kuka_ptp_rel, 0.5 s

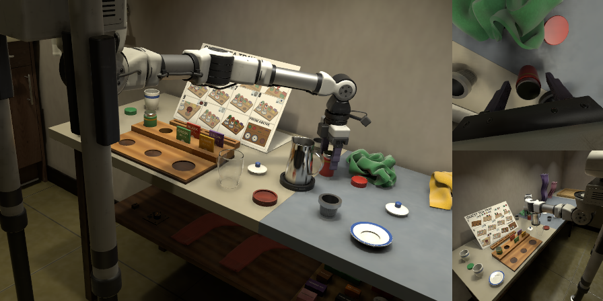R joints -1 83 93 51 93 83 -7, 847 -288 47, 0 0 -100, -70 -71 0, 72. Torso joints 682. Base. Camera -326 -719 611, 75 51 -42, 59 -80 7

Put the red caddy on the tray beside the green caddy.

PTP_REL {A1 0.01, A2 -0.01, A3 0.00, A4 -0.05, A5 0.01, A6 -0.02, A7 0.03}
GRIP(3.2)
